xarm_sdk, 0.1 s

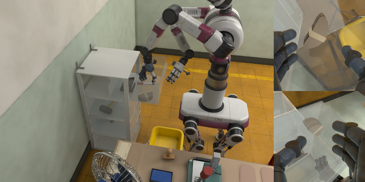R 367 73 802, 47 61 -64, -24 78 58, 42, tips 0 -30 145, 23 29 147, 0 29 147, -23 29 147. L 515 138 822, -7 12 -99, -85 51 12, 73, tips 0 46 145, 23 -44 147, 0 -44 147, -23 -44 147. Camera 256 1546 1882, 19 -75 -63, -97 -23 -2
right.set_servo_cartesian([367.5, 72.6, 802.1, 138.0, 30.7, 172.1])
right.set_gripper_position(280)
right.move_thumb(0.0, -30.4, 144.6)
right.move_index(23.0, 28.8, 146.6)
right.move_middle(0.0, 28.8, 146.6)
right.move_ring(-23.0, 28.8, 146.6)
left.set_servo_cartesian([514.6, 138.4, 821.6, 173.3, 3.8, -121.0])
left.set_gripper_position(491)
left.move_thumb(0.0, 46.2, 145.4)
left.move_index(23.0, -44.4, 146.7)
left.move_middle(0.0, -44.4, 146.7)
left.move_ring(-23.0, -44.4, 146.7)

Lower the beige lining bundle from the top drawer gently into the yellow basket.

right.set_servo_cartesian([367.5, 72.6, 802.0, 137.9, 30.7, 172.0])
right.set_gripper_position(282)
right.move_thumb(0.0, -30.7, 144.3)
right.move_index(23.0, 29.1, 146.7)
right.move_middle(0.0, 29.1, 146.7)
right.move_ring(-23.0, 29.1, 146.7)
left.set_servo_cartesian([515.5, 144.5, 790.7, 173.2, 5.6, -124.5])
left.set_gripper_position(493)
left.move_thumb(0.0, 46.6, 145.4)
left.move_index(23.0, -44.3, 145.9)
left.move_middle(0.0, -44.3, 145.9)
left.move_ring(-23.0, -44.3, 145.9)
